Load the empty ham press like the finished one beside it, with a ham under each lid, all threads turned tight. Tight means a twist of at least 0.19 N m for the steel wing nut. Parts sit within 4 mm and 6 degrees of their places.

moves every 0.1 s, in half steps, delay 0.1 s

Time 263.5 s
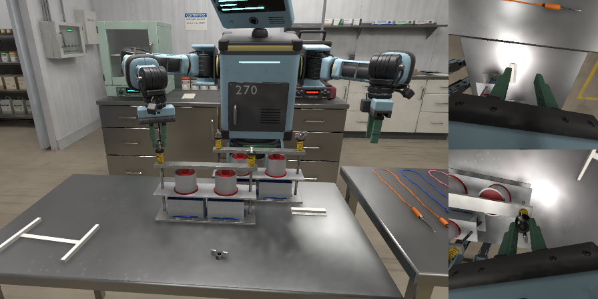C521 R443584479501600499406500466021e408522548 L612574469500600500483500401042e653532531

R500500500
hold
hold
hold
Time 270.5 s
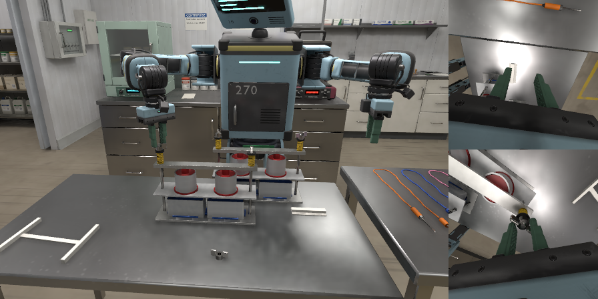C521 R443582479500600499421500439024e408523548 L612574469500600501483501401042e653532531

R500500500500612500500e502494500
R500500500500612500500
R500500500500612500500
R500500500500612500500e500496500
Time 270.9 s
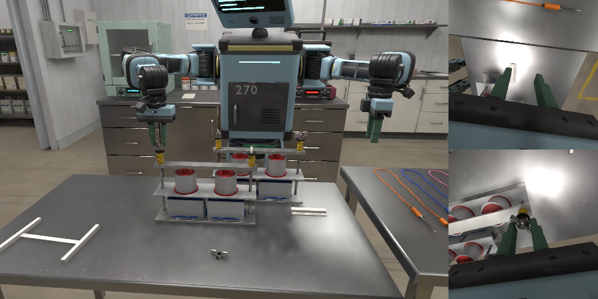C521 R443582479500600500402500518025e408522548 L612574469500600500483500401042e653532532

R500500498500606500500
R500500500500478500500
hold
hold
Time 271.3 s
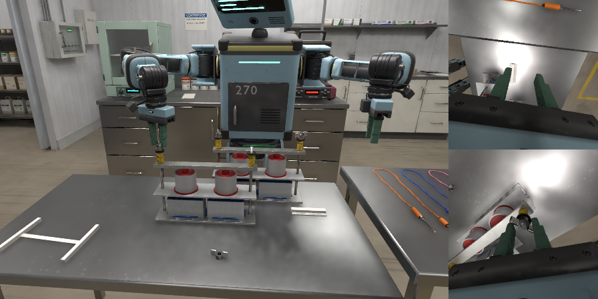C521 R443582479500600500408500540027e408522547 L612574469500600501483501401042e653532531

hold
R500500500500506500497
R500500500500504500511
hold
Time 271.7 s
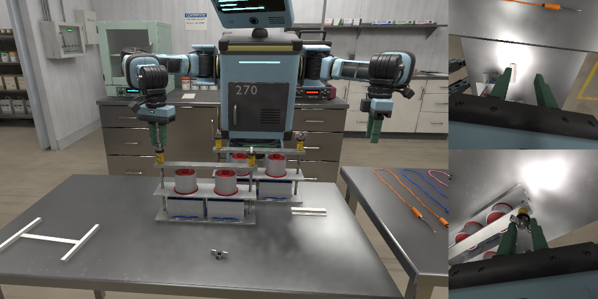C521 R443582479500600500407500537024e408522548 L612574469500600500483500401042e654532531

hold
hold
hold
hold
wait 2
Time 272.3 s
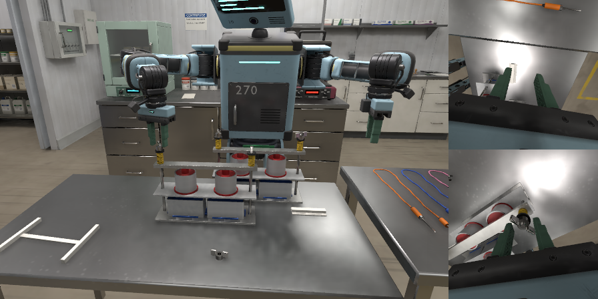C521 R443582479500600500407500537036e408522548 L612574469500600500483500401042e654532531

R500494500
R500474500
R502456500500498500500
R506458499500496500500
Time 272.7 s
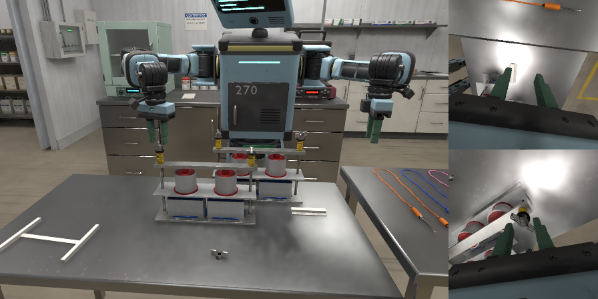C521 R443577479500600500407500537036e408520548 L612574469500600500483500401042e654532531

R511474495500492500500
R523488493500484500500
R537494490500474500504
R554496484500462500500e530492471
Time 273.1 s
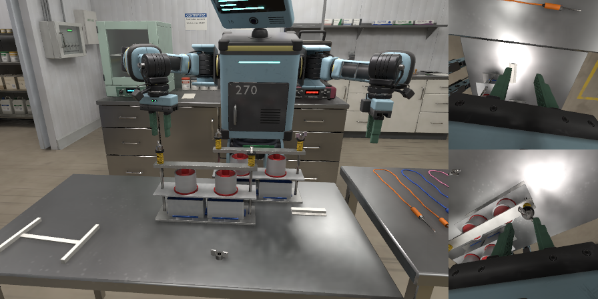C521 R447573478500600500404500528036e409519546 L612574469500600500483501401042e654532531

R567498479500452500500e539492463
R569502479500450500500e541496462
R560508483502456500500
R546502486500466498500
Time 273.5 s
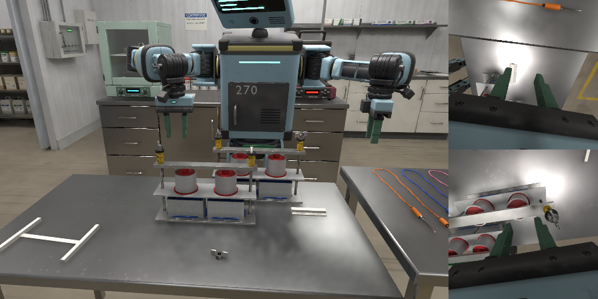C521 R460574474500600500400500494040e417518539 L612575469500600501483501401042e653532531

R531502491500476498500
R516502497
hold
hold
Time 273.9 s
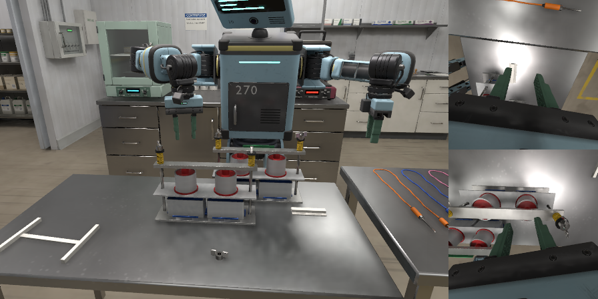C521 R466574472501600500402501480040e421519535 L612574469500600500483500401042e653532531

hold
B504499500
B515495500
B529490500
B542486500
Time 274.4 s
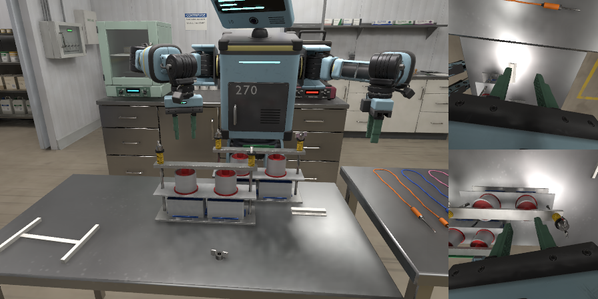C521 R466573471501600500402501480040e420519533 L611574468500600500483500401042e653532529

B551484500
R497504495500498500500 B555483499
B553483499
B546485500
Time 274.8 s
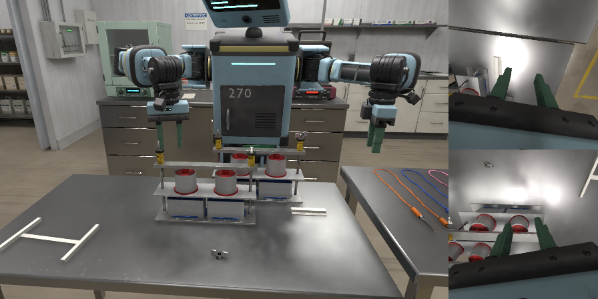C521 R457574449501600500402501480040e412519513 L602574446500600501483501401042e644532509

B536488500
B524492500
R503496505
hold
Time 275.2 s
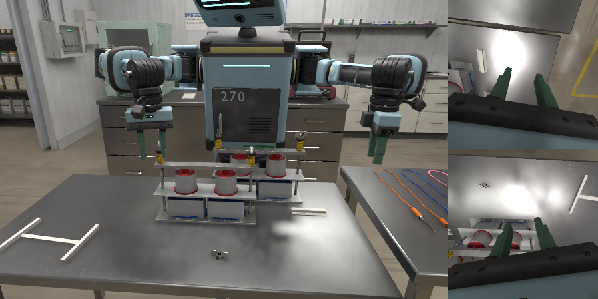C521 R450574433501600500402501479040e405519497 L595575429500600501483501401042e638532492

hold
hold
hold
hold
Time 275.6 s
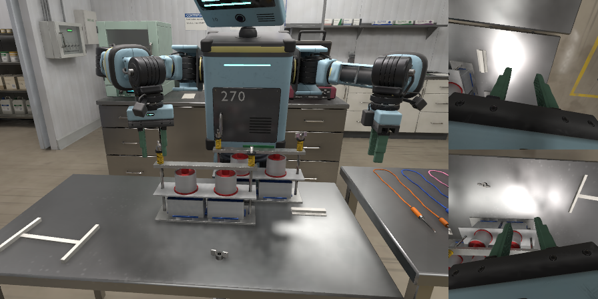C521 R451573434501600499402501479040e406519497 L596574431500600500483500401042e638532493

hold
hold
hold
hold
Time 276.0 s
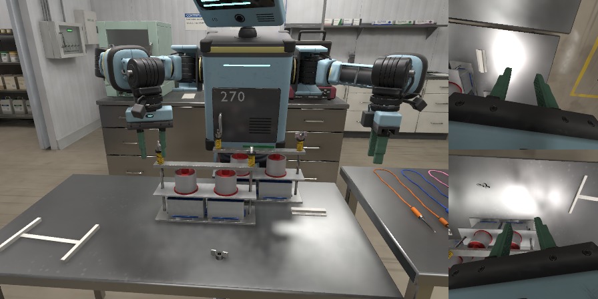C521 R450574434501600500402501479040e406519497 L596574430500600500483500401042e638532492

R500498498
R502494500
R502494502500498500500
R504502499500496500500
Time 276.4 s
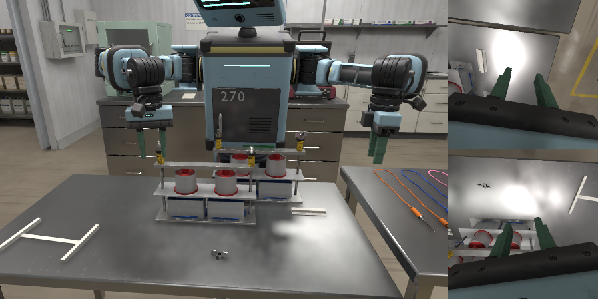C521 R450573433501600500402501479040e406519496 L596574430500600501483501401042e638532492

R514522497500490500500
R527542492500480500500
R545562488500468500500
R554578486500460500500
